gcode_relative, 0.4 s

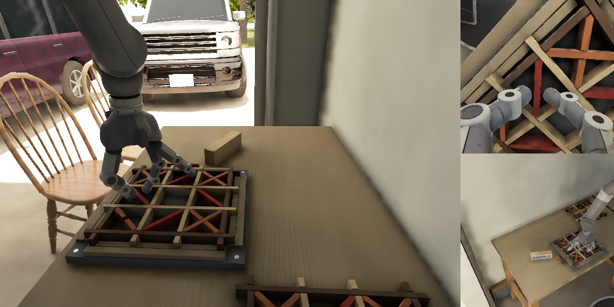R 393 -205 61, -4 3 -100, 99 9 -4, 15, tips 0 -20 176, 30 120 161, 0 18 179, -30 122 159. Base. Camera 264 -755 396, 51 74 -44, 82 -58 -3

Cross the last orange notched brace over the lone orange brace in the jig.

G91 G1 X0.4 Y0.4 Z5.5 A0.0 B0.0 C0.0 S41.1
M100 (thumb) 0.0 -15.7 0.0
M100 (index) 0.0 1.0 -0.5
M100 (middle) 0.0 16.5 -0.6
M100 (ring) 0.0 1.3 -1.4
